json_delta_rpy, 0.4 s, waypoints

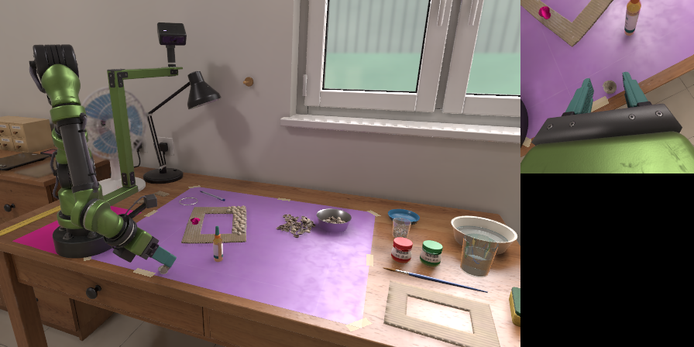R 282 -47 47, 22 62 -75, 95 -33 1, 54. Camera 755 -638 502, -33 89 -32, 94 35 0

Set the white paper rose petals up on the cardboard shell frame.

{"arm": {"position": {"x": 0.3, "y": 0.0, "z": -3.4}, "rotation": {"roll": -0.1, "pitch": 0.1, "yaw": -0.1}}}
